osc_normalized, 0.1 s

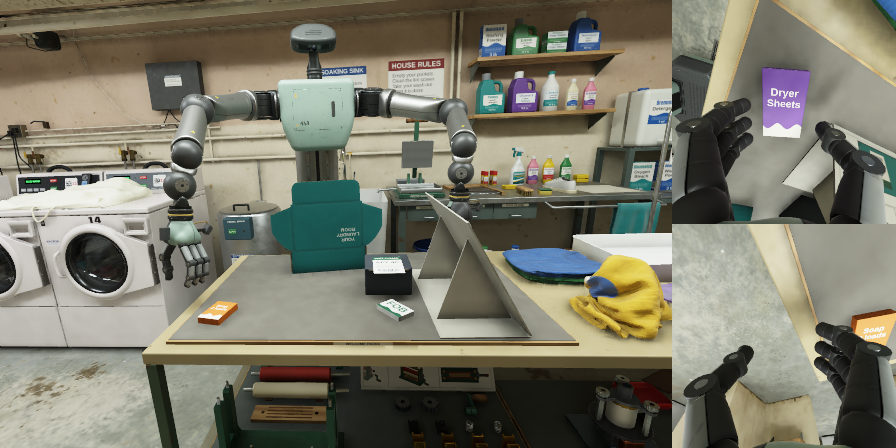R 679 -419 900, 14 -8 -99, 51 86 0, 71, tips 0 -45 145, 23 44 146, 0 44 146, -23 44 147. L 553 389 882, 0 -1 -100, 97 22 -1, 74, tips 0 47 145, 23 -45 147, 0 -45 146, -23 -45 146. Base. Camera 1528 -109 1222, -96 11 -24, 12 99 -4

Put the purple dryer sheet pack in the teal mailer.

[-0.003, 0.000, 0.003, 0.000, 0.000, 0.000, -0.14, 0.000, 0.000, 0.000, 0.000, 0.000, 0.000, 0.000, 0.000, 0.000, 0.000, 0.000, 0.000, 0.012, -0.054, 0.002, 0.003, -0.001, -0.027, -0.19, 0.000, 0.000, 0.000, 0.000, 0.000, 0.000, 0.000, 0.000, 0.000, 0.000, 0.000, 0.000, 0.027, -0.007, 0.026]
